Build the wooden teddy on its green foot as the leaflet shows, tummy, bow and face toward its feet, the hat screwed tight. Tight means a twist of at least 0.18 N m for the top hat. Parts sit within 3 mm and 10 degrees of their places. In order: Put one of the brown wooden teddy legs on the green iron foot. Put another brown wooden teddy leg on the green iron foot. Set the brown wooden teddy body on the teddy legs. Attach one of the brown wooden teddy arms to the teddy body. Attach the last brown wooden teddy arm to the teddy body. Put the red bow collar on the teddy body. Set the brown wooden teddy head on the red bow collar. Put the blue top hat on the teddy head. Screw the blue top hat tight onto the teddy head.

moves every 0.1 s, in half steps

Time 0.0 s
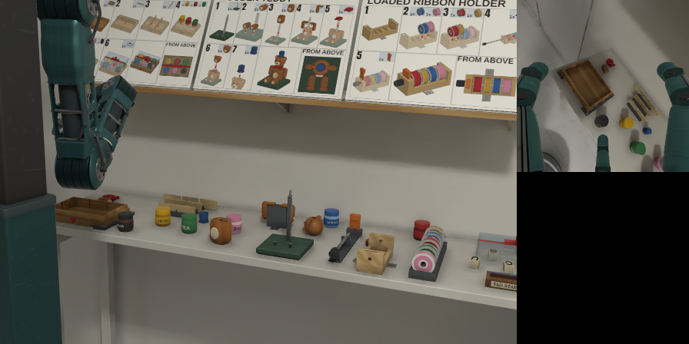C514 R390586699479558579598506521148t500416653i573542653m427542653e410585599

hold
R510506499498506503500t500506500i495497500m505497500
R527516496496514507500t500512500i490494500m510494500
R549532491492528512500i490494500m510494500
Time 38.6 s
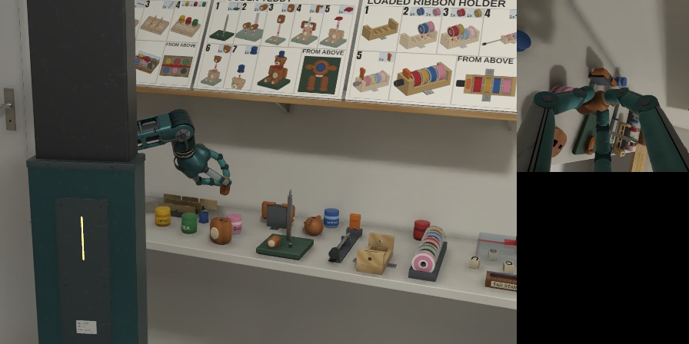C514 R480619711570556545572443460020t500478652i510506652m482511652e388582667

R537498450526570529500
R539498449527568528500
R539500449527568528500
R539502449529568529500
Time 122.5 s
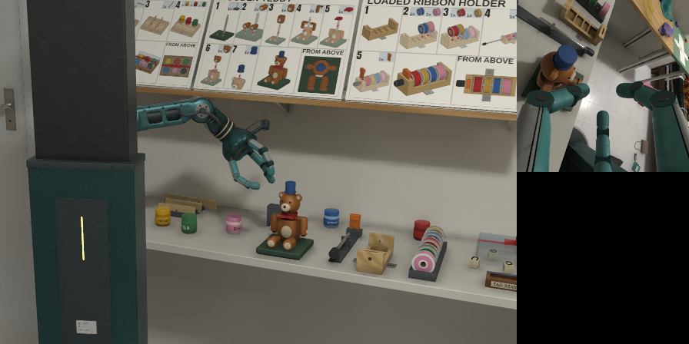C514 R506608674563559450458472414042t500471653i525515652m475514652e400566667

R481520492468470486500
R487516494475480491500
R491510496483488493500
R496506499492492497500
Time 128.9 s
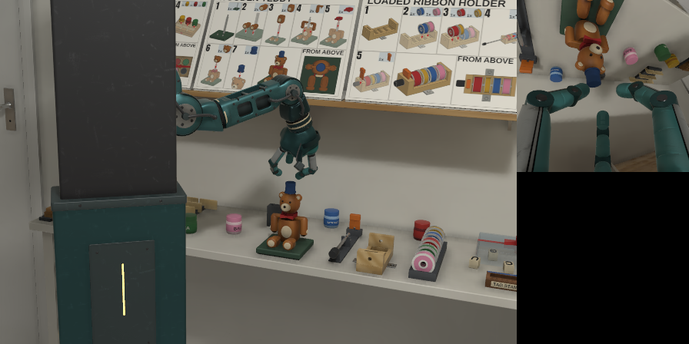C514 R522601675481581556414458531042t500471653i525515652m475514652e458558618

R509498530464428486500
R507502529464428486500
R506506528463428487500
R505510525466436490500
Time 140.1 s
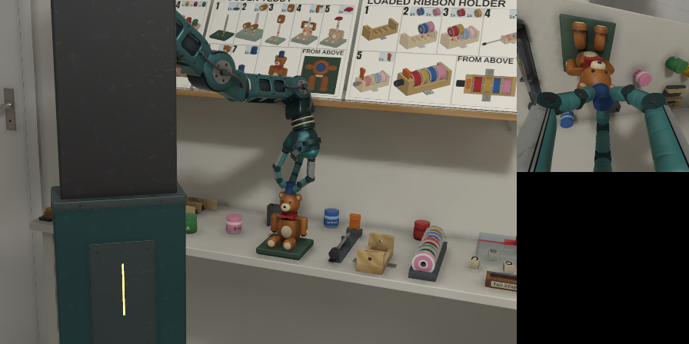C514 R524614683481596523438470573023t500480652i517510652m483510653e474537643

R494498498500612500500t500508497i490494495m512493494
R496500499502612501500t500509496i489494494m513492493
R494500501502612501500t500510495i487493493m515491492
R496498502501612503500
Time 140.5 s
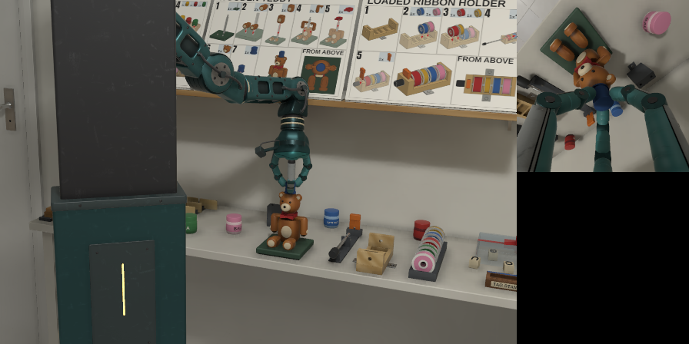C514 R524614683505595530513470594022t500480652i516509652m483510652e473539642

R496498502499612502500t500510496
R498498503500612500500
R498498503500612500500
R498498503502612501500
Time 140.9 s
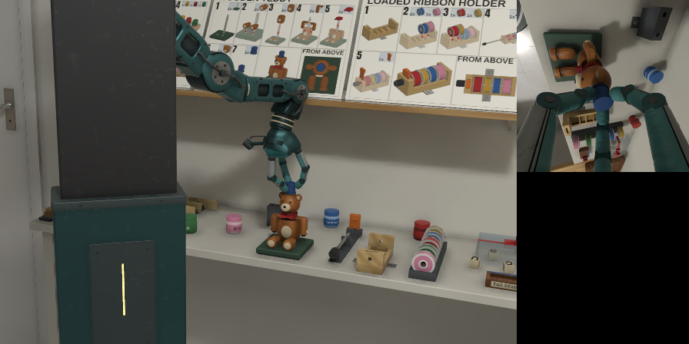C514 R523614684523596519573470562022t500480652i516509652m483510652e474538643

R499498504502612501500
R499498504503612499500
R502500504501614498500
R502500504500612500500t500508497i489494495m512492494
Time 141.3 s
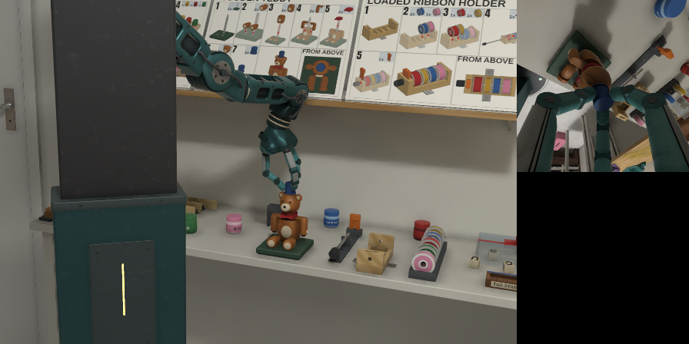C514 R524614684529595493593470477022t500480652i516509652m483510652e474537643

R503498502502606501500t500510496i488493494m514492493
R503498502503596499500t500508497i489494495m512492494
R502500501501578498500t500507497i490495495m511493495
R502500501500558500500i491495495m510494495
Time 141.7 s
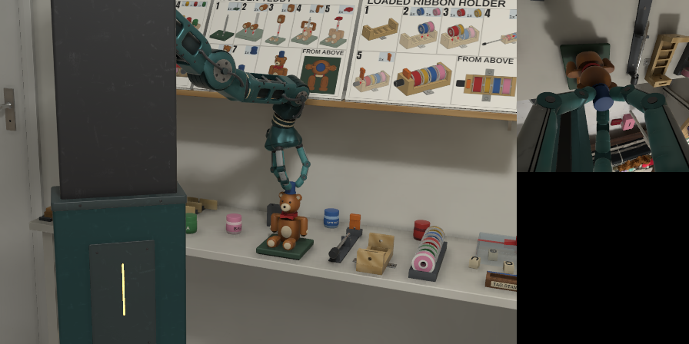C514 R524614684517596476556471422022t500480652i516509652m483510653e474537643

R500500500500536500500
hold
hold
hold
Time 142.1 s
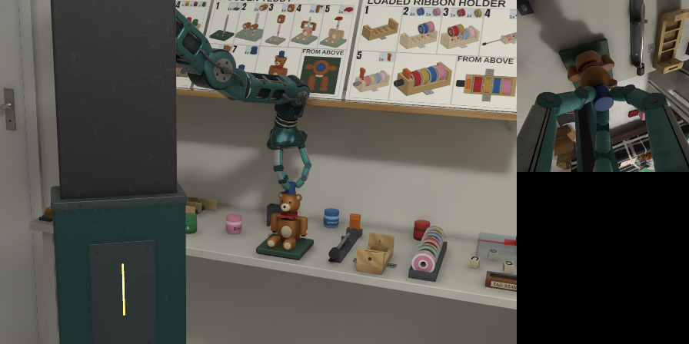C514 R524614684513596474543471414023t500480652i517510652m483510653e475536643

R500498500500500500500t500503499i495497498m505497498
Rt500501500i499500500m500500501
Rt500499500i501500500m499500500
Rt500498500i501501500m499501500
Rt500498499i502501499m498501499
Rt500497499i502501499m498501499
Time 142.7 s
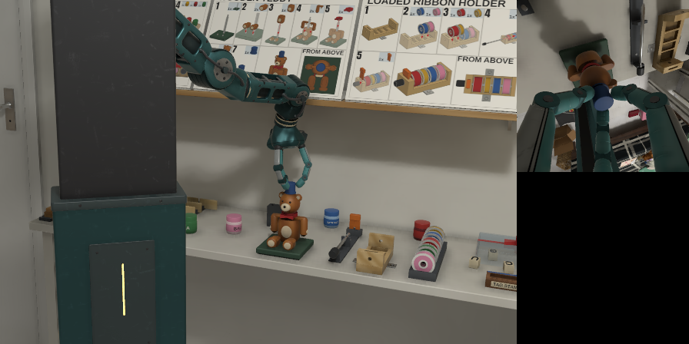C514 R524614684513596474543471414027t500478652i518511652m481511653e475536644

Rt500498500i502501500
Rm498501500
R498500499500488500500i502501501
R497500498500464500500t500499500
R497500498500436500500
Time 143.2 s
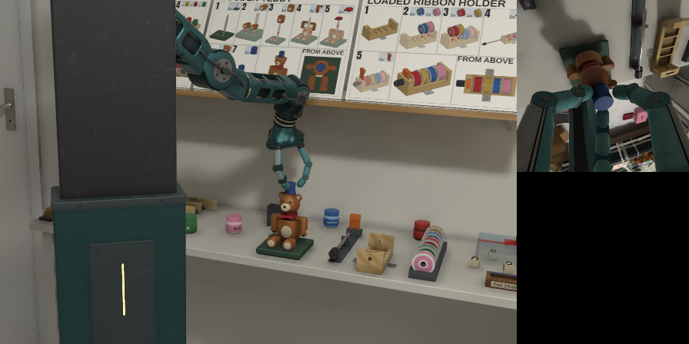C514 R524614684516596476553471420032t500476652i521512652m479512653e474537643

R497500498500410500500
R496500495500394500500
R496500495500388500500
R499500494500388500500
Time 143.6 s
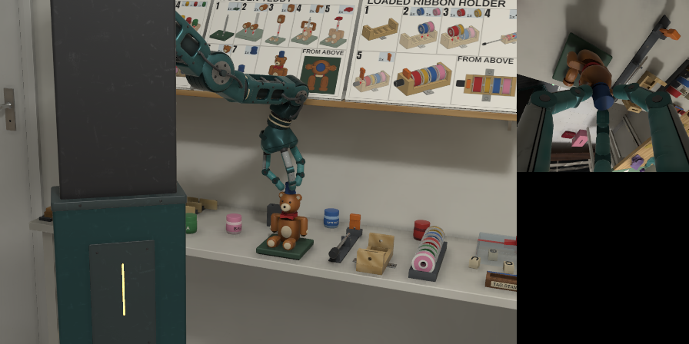C514 R523614684528596490590471467033t500475652i521512652m479512653e474538643

R501500496500386500500
R499500497498386499500
R501500498498386499500
R501500498499386502500
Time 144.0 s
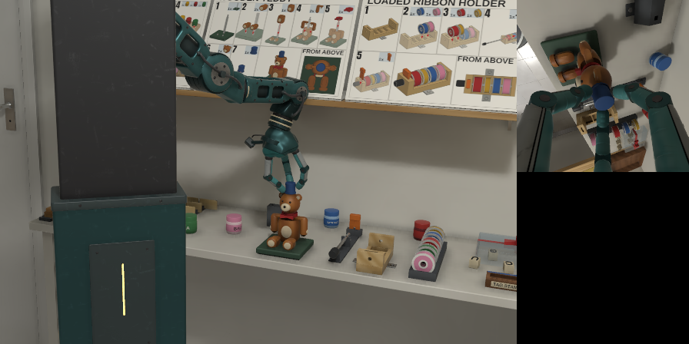C514 R523614683526595515584470546033t500475652i521512652m479512653e473538642

R504498498499388502500
R503498499500386500500
R503500499500386500500
R502500501498386499500
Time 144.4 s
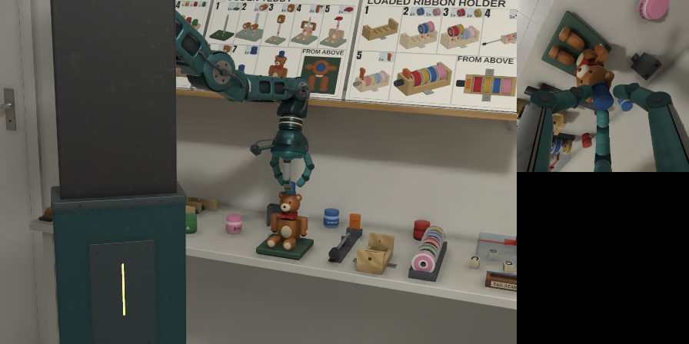C514 R524614683503595530511470595033t500475652i521512652m479512653e474537643

R502500501498386499500
R501500503500386500500
R503500502500386500500
R503500502501392498500
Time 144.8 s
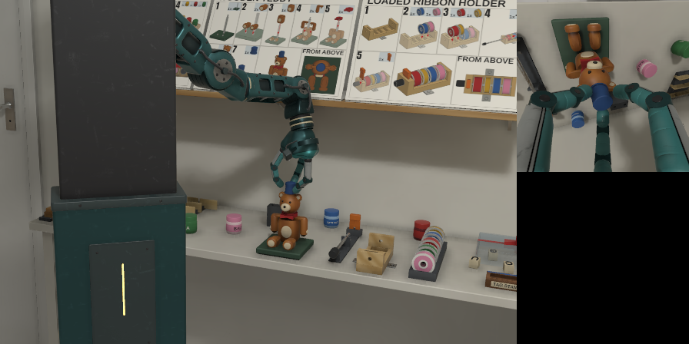C514 R524614683480595522436470571033t500475652i521512652m479512653e475536643

R502500504501404498500
R501500503500422500500
R499500502500442500500
R500500500501464498500
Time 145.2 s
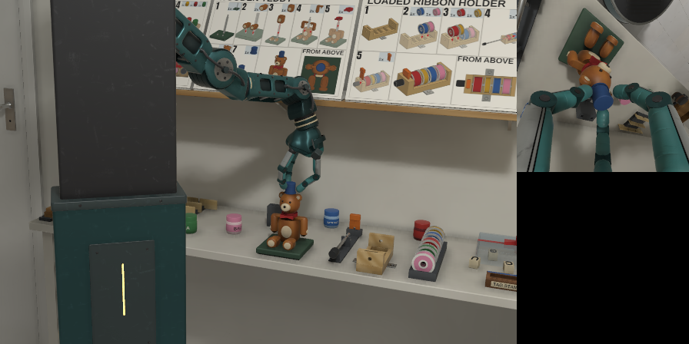C514 R524614684471595508408470526033t500475652i521512652m479512653e475536643

hold
R500500500500498500500
hold
hold
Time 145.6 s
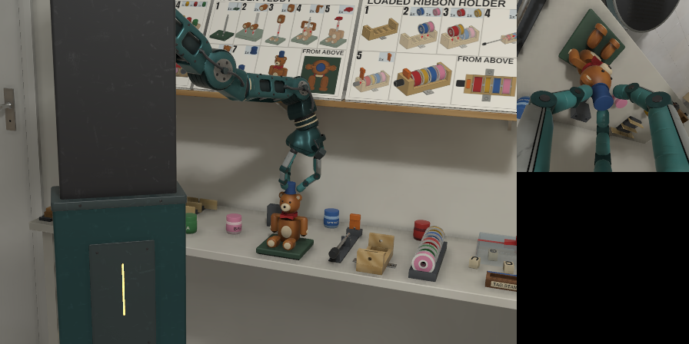C514 R524614684471596505406471516033t500475652i521512652m479512653e475536643

hold
Rt500504500i496497500m504497500
hold
Ri495497500m505497500
Rt500504501i495497500m505497500
Rt500501500i498499499m503499499
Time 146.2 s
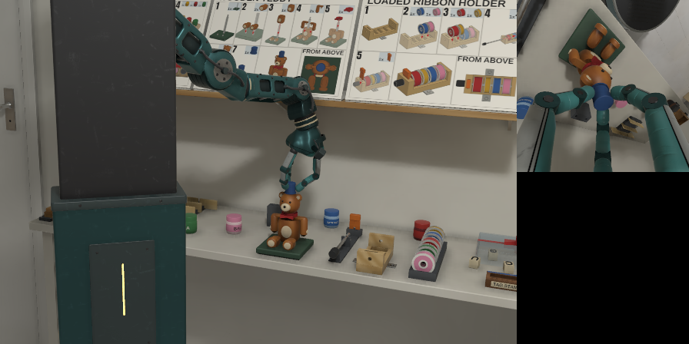C514 R524614684471596505406471516025t500479653i517510653m482510653e475536643

Rt500505498i493496496m507496496
Rt500509495i488493493m512493493
Rt500511495i486492492m514492492
R500498500500512500500
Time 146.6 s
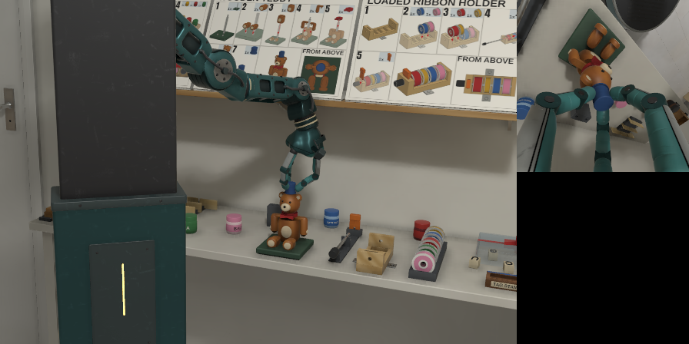C514 R524614684471596505406470517022t500480652i516509652m483510652e475537643

R499498497500536500500t500509496
R498498496500564500500
R498498496500588500500
R497498498500604500500
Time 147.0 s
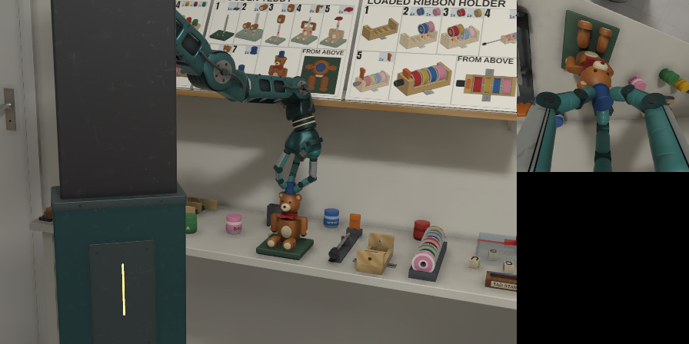C514 R524614684476595517422470555022t500480652i516509652m483510652e474537643

R495498497500612500500
R495498497500612500500
R496498499500612500500
R496498499500614500500
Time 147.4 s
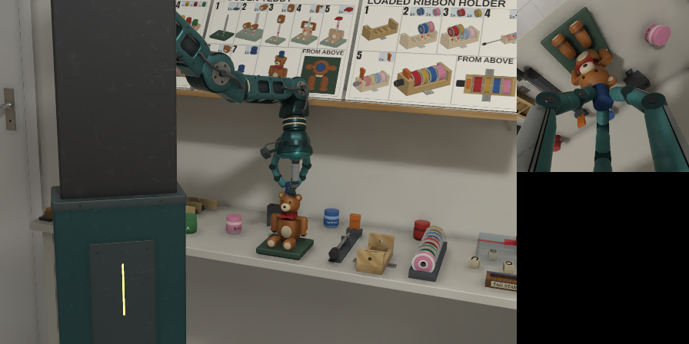C514 R524614684500596530498470595022t500480652i516509652m483510652e474538642

R494498501502612501500
R494498501502612501500
R496498502502612501500i488493494
R496498502502612501500
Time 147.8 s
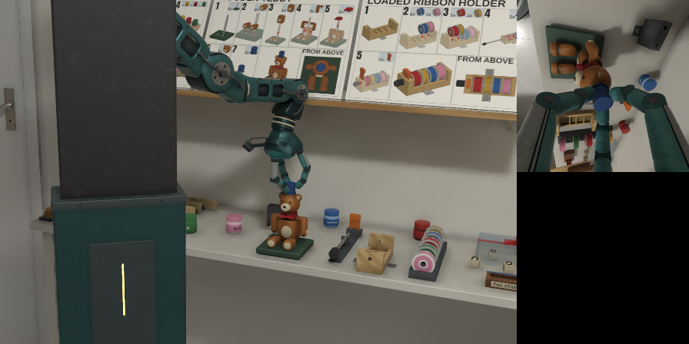C514 R524614684520595523563470572022t500480652i516509652m483510652e473538643

R498496503502614501500
R498498503500614500500
R499498504500612500500
R499498504502612501500
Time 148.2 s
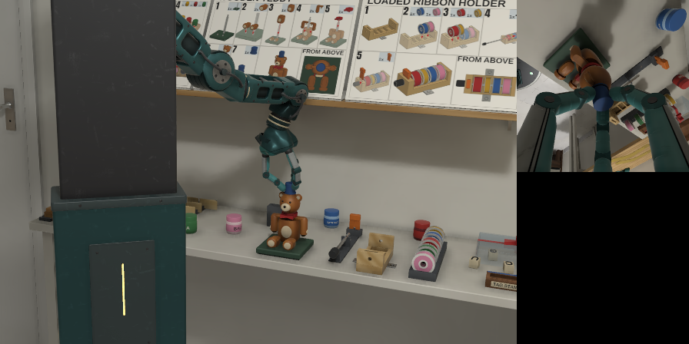C514 R524614684530595497595470491022t500480652i516509652m483510652e474537643

R501496503502614501500
R501498503502608501500
R501498503501596498500
R501496503501578498500
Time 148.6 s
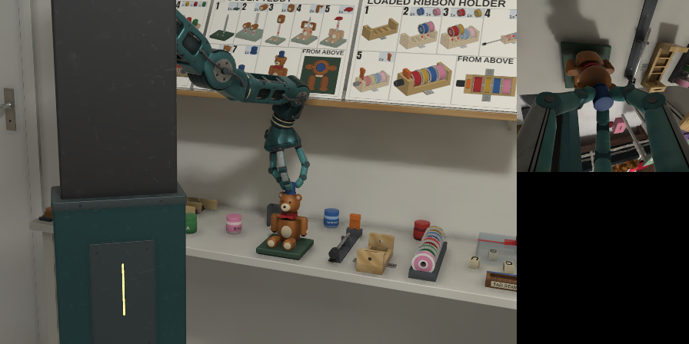C514 R524614684521596479568470433022t500480652i516509652m483510652e474537643

R499498502501558498500
R499498502500536500500
R499498502500514500500
hold
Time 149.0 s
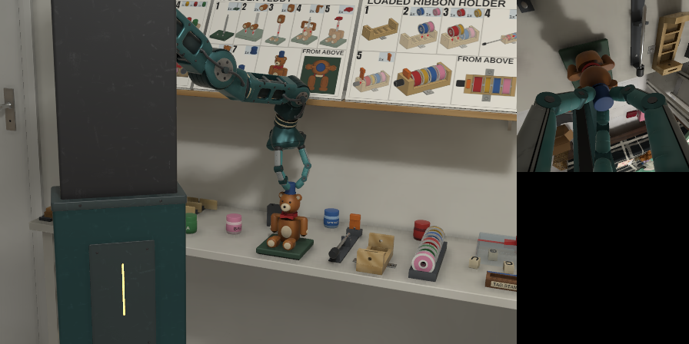C514 R524614684513596474545471416022t500480652i516510652m483510652e475536644

hold
Rt500505498i494496497m506496497
Rt500501500i499500500m501500500
Rt500499500i501500500m499500500
Rt500498500i501501500m499501500
R498498499t500497499i501501499m499501499
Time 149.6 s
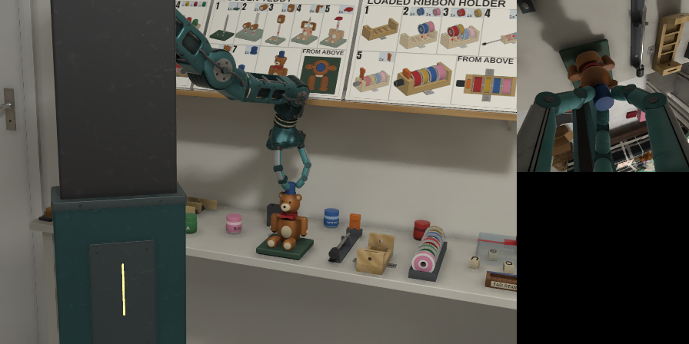C514 R524614684514596474545471416025t500479652i518510653m482511653e474536644

Ri501501499m499501499
Rt500499500
hold
R499500497500488500500
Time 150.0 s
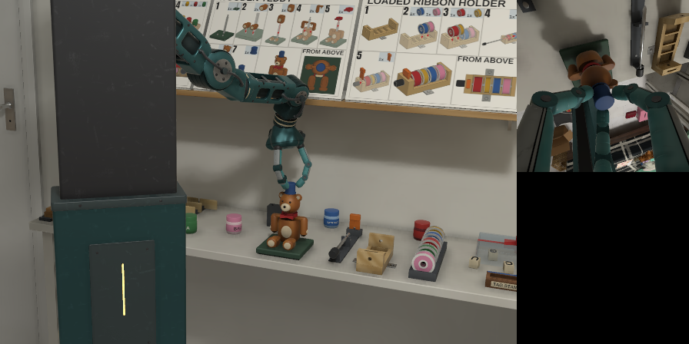C514 R523614684514596474546471416029t500477652i520511652m480511652e474537643

R499500497500464500500
R497500498500436500500
R497500498500410500500t500499500i501501500m499501500
R498500496500396500500
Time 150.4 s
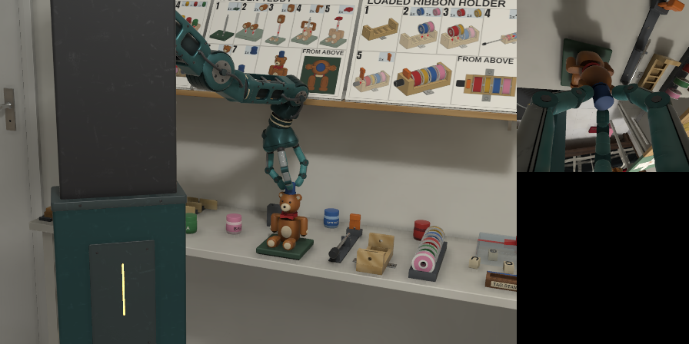C514 R523614684524596483577471444029t500477652i520511652m480511652e474537643

R498500496500390500500i502501501
R499500494500388500500t500499501m499501501
R501500496500388500500
R499500497498388499500
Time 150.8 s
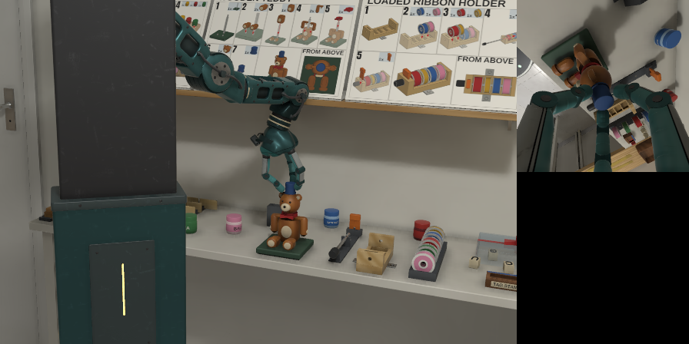C514 R524614683528595510591470528033t500475653i522512653m478512653e474538642

R501498498498386499500
R501498498497386501500
R504500498499388502500
R503500499500388500500
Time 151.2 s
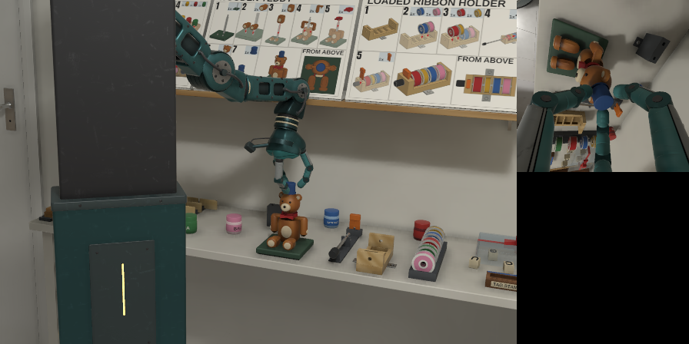C514 R524614683512595527539470587033t500475653i522512653m478512653e474537643

R503500499500388500500
R502500501498386499500
R503500502498386499500
R501500503500388500500
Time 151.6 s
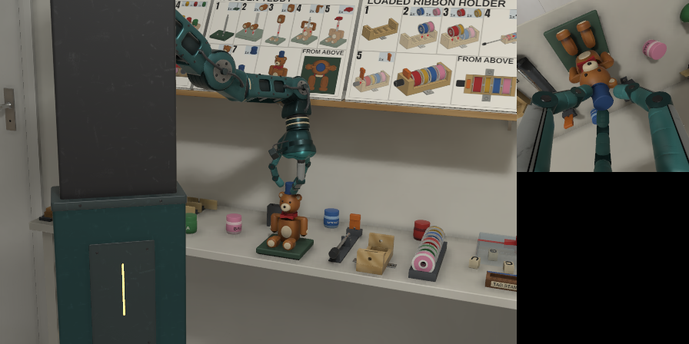C514 R524614683488596527461470587033t500475653i522512653m478512653e474537643

R502500504500388500500
R503500502498394499500
R502498501501404498500
R501500503501422498500
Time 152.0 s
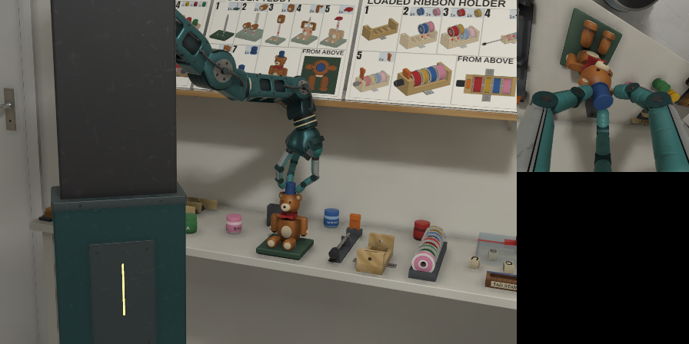C514 R524614684473596512412470536033t500475653i522512653m478512653e475537643

R499500502500442500500
R499500502500464500500
R500500500
hold
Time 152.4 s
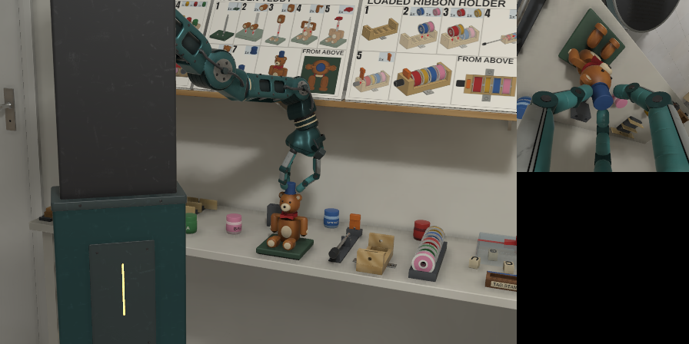C514 R524614684471596505406471516033t500475653i522512653m478512653e475537643

R500500500500500500500
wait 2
Rt500506500i495497500m505497500
hold
Rt500506500m505497500
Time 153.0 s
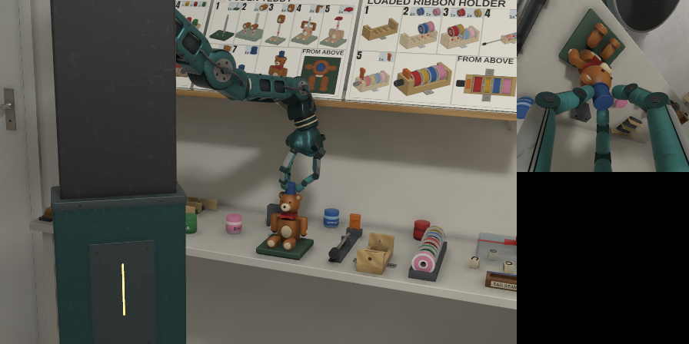C514 R524614684471596505406471516029t500478653i520511653m480511653e475536643

Rt500501499i495497499m505497499
Rt500504498i497498498m503498498
Rt500508497i491495496m508495496
Rt500512495i487492493m513493493
Rt500513494i485491492m514492492
R498498499500514500500
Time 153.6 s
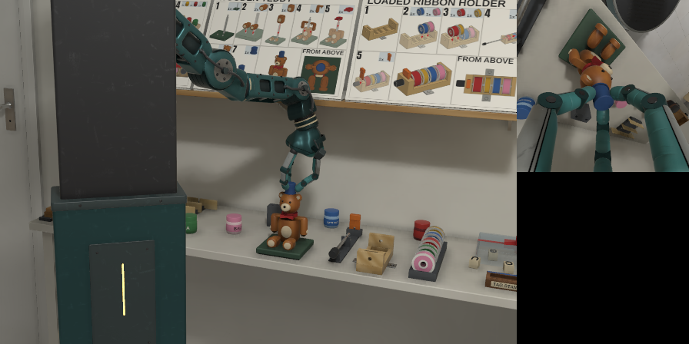C514 R524614684471596505406471516022t500480653i517510652m484510652e475536643

R498498499500536500500t500512495i486492493
R497498498500564500500
R498498496500588500500
R495498497500604500500
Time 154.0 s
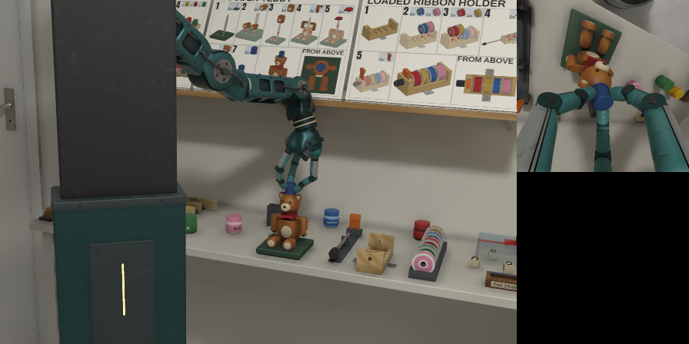C514 R524614684476596517422471555022t500480653i517510652m484509652e474537643

R495498497500610500500
R494498498500612500500
R494498498502614501500
R494498501502614501500
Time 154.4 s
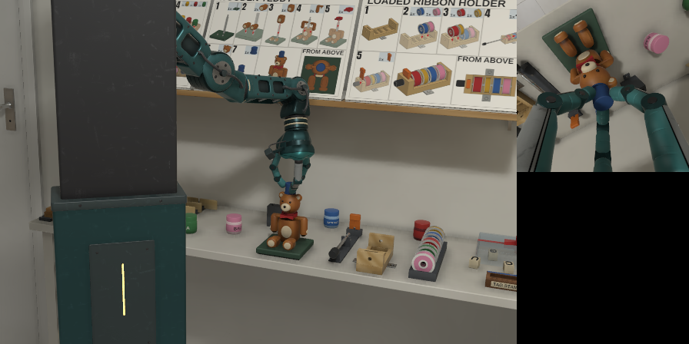C514 R524614683497595530488470595022t500480653i516509652m483510652e474538642

R494498501500612500500
R496498502500612500500
R496498502502612501500
R498498503502612501500
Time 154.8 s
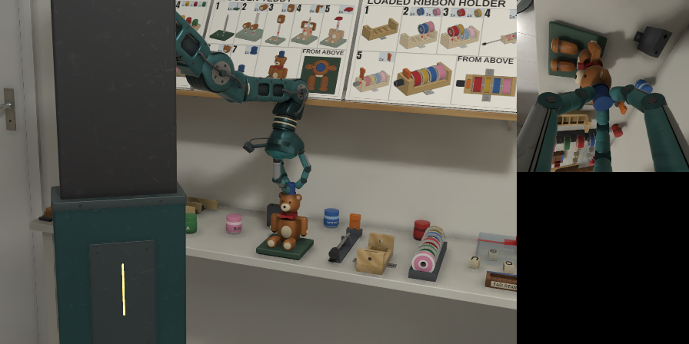C514 R524614683518595524555470578022t500480653i516509652m483510652e474538643

R498498503502612501500
R498498503500614500500
R499498504500614500500
R499498504502612501500
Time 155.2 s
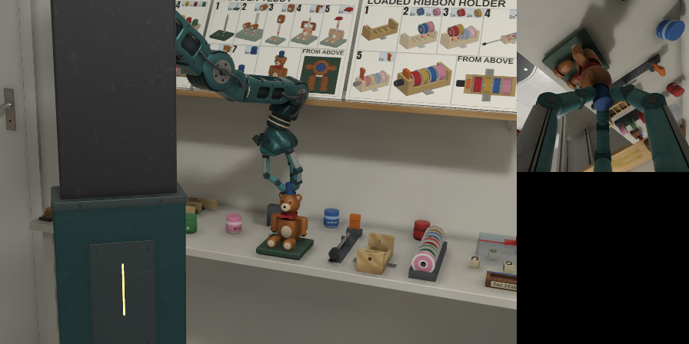C514 R524614684530595500595470501022t500481653i517510652m483510652e474537643

R501498503503612499500
R502498504501608498500
R501498503500596500500
R502498501502578501500
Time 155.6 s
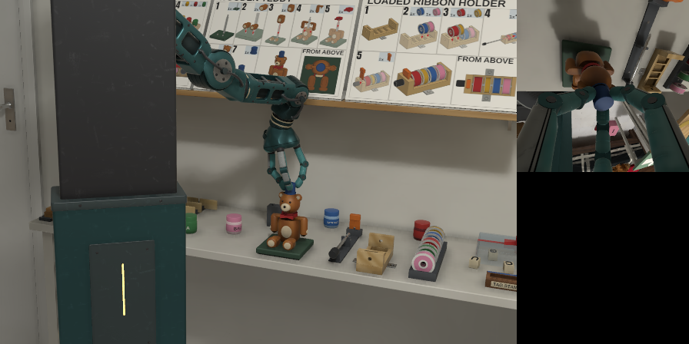C514 R524614684523595481573470439022t500481653i517510652m483510652e474537644

R502498501501558498500
R500498500501536498500
hold
R500498500500504500500
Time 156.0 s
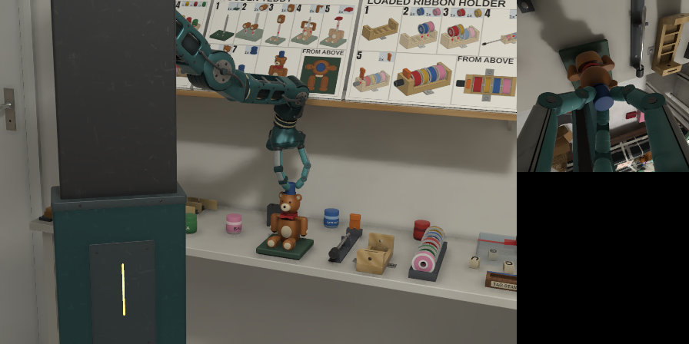C514 R524614684514596475545471416022t500481653i517510652m483510652e474537643

hold
hold
hold
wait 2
R498496499
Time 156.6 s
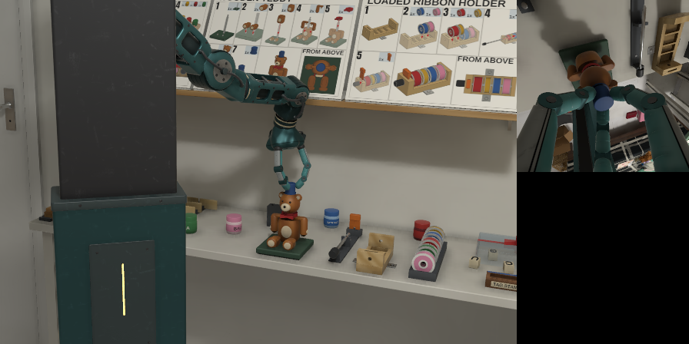C514 R524614684514596474545471416022t500480653i517510652m483510652e474537643

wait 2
Rt500509496i489494494m510493495
Rt500503499i496498499m503498499
Rt500499500i501500500m499500500
Rt500499500i501501500m499501500
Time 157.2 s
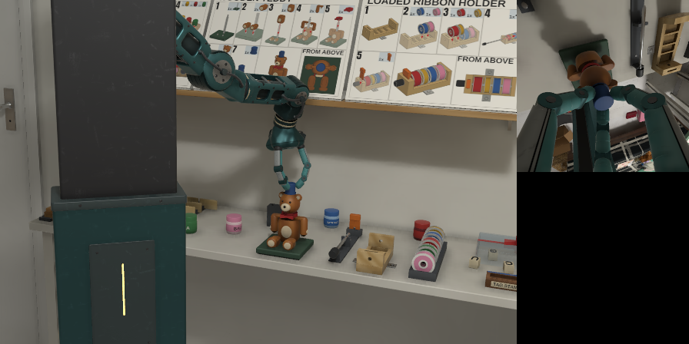C514 R524614684514596474545471416024t500479653i518510653m483510653e474537643

Rt500498499i501501499m498501499
Rt500498499i502501499
Rt500497500i503502500m497502500
Rm498501500
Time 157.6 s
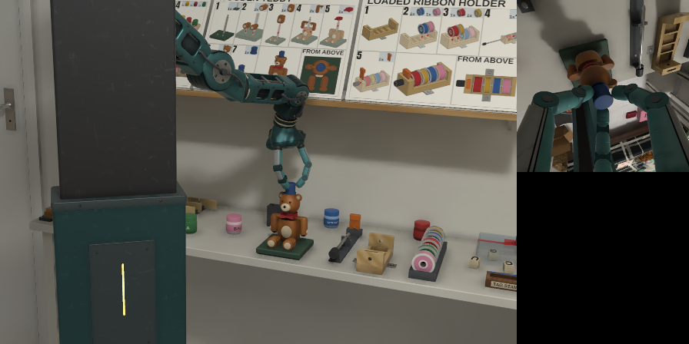C514 R524614684514596474545471416028t500477652i519511652m481511652e474537643

R500500500500496500500i502501500
R498500499500476500500m499501500
R498500499500450500500
R497500498500422500500
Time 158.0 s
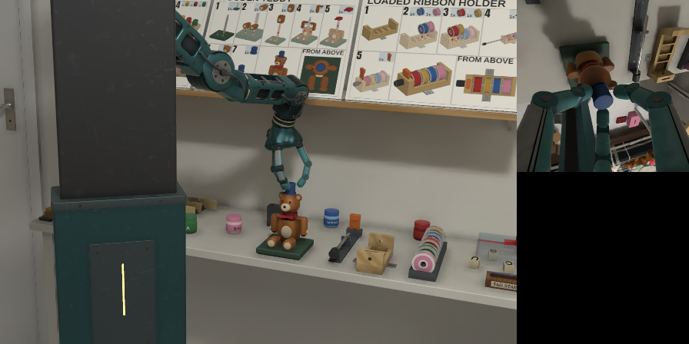C514 R524614684517596476555471422033t500475653i522512652m479512652e474537643

R497498498500402500500
R496500495497392501500
R498500496497388501500
R499498497500388500500
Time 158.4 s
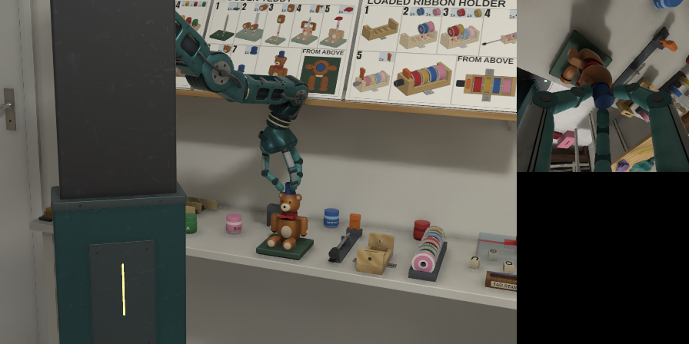C514 R523614683530595496595470489033t500475653i522513652m479512652e474538643

R499498497500388500500
R501500496499388502500
R502500497499388502500
R504500498500388500500
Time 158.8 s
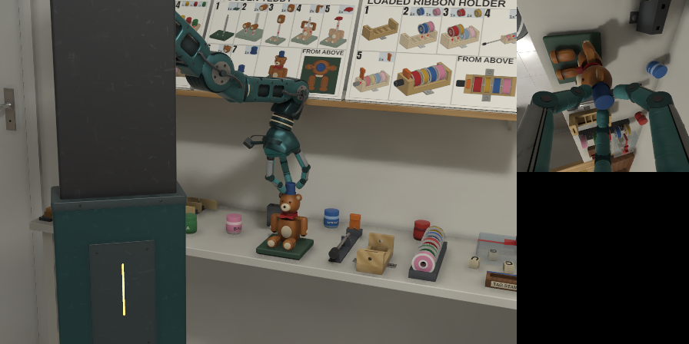C514 R523614683522596520572471563033t500475653i522513652m479512652e474538642

R503500499500386500500
R502500501498386499500
R503498502498386499500
R502500501500388500500
